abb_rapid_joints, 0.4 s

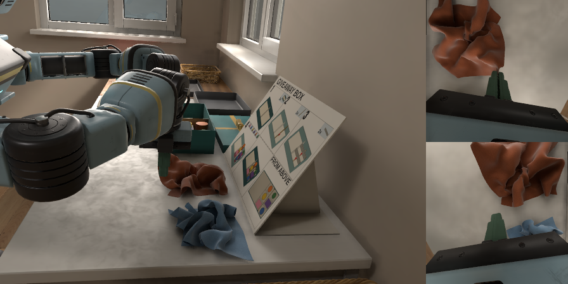R joints 125 21 -81 85 94 -89 -26, 569 -47 78, -2 19 -98, 100 0 -2, 0. L joints 126 31 -83 92 96 -88 -29, 563 109 80, -1 -20 -98, -100 -1 1, 2. Torso joints 264. Base. Camera 552 -815 444, 15 92 -35, 99 -14 7
T_ROB_R: MoveAbsJ [124.9,21.1,-81.5,84.6,94.1,-88.9,-26.1], vmax, fine, tool0;
T_ROB_R: g_MoveTo 0.0;
T_ROB_L: MoveAbsJ [125.7,31.4,-82.6,91.6,96.2,-87.5,-29.2], vmax, fine, tool0;
T_ROB_L: g_MoveTo 1.9;
Set_torso [264.3];
Set_base [0.0,0.0,0.0];

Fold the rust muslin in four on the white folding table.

T_ROB_R: MoveAbsJ [125.0,19.1,-82.6,82.7,93.0,-89.4,-22.9], vmax, fine, tool0;
T_ROB_R: g_MoveTo 11.0;
T_ROB_L: MoveAbsJ [125.7,31.4,-82.6,91.5,96.2,-87.6,-29.2], vmax, fine, tool0;
T_ROB_L: g_MoveTo 3.4;
Set_base [0.0,0.2,0.0];
